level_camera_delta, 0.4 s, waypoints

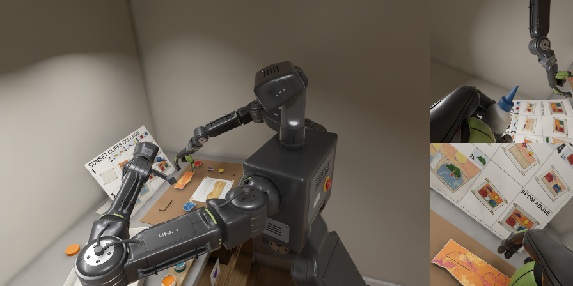R -215 706 1160, 0 100 -1, -93 0 36, 68, tips 15 5 124, 24 88 126, 7 88 125, -10 40 66, -21 39 60. L -293 465 845, -43 66 62, -30 54 -79, 5, tips 14 -34 124, 20 -55 125, 4 -52 124, -13 -52 121, -27 -61 109. Base. Camera 769, -4 44 90, 100 9 0

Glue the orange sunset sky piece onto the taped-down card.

R493540480500499500501t500500500i500500500m500500500r500500500l499500500 L500500500500500500495t499493498i501504499m500500500r501501499l501502500 B500500500
